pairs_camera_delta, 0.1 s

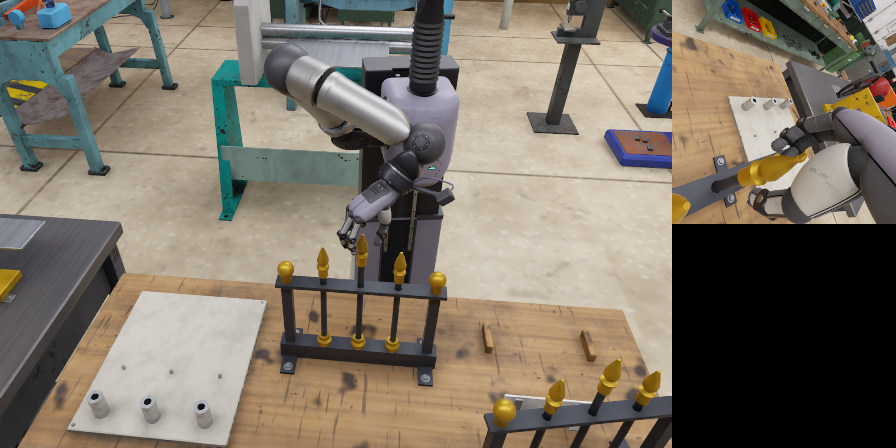R 51 35 945, -7 79 61, -90 21 -38, 36, tips 13 15 104, 20 64 105, 5 64 105, -8 34 56. Base. Camera 906, 0 -79 -61

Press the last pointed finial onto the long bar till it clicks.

position x=-1 y=-26 z=-18 rotation rx=-1.5 ry=+0.0 rz=+0.0 grip=+1 thumb thumb_x=+0 thumb_y=+0 thumb_z=+0 index index_x=+0 index_y=+0 index_z=+0 middle middle_x=+0 middle_y=+0 middle_z=+0 ring ring_x=-1 ring_y=+0 ring_z=-1 | base forward=+0 left=+0 turn_left=+0.0
